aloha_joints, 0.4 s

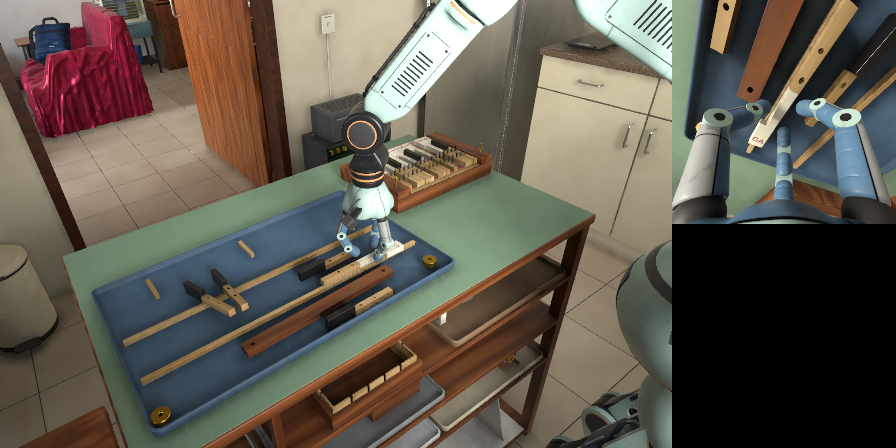R joints -35 45 92 -5 38 38, 436 324 864, 0 1 -100, 100 1 0, 34, tips 0 -25 147, 21 12 146, -21 12 147. Torso joints 305. Base. Camera -158 784 1415, 70 -46 -55, -57 -82 -5
[-0.619, 0.794, 1.603, -0.086, 0.664, 0.670, 0.24, 0.000, -0.025, 0.147, 0.021, 0.012, 0.146, -0.021, 0.012, 0.147, 0.305, 0.000, 0.000, 0.000]

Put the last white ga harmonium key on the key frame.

[-0.617, 0.819, 1.600, -0.088, 0.642, 0.671, 0.24, 0.000, -0.025, 0.147, 0.021, 0.012, 0.146, -0.021, 0.012, 0.146, 0.305, 0.000, 0.000, 0.000]
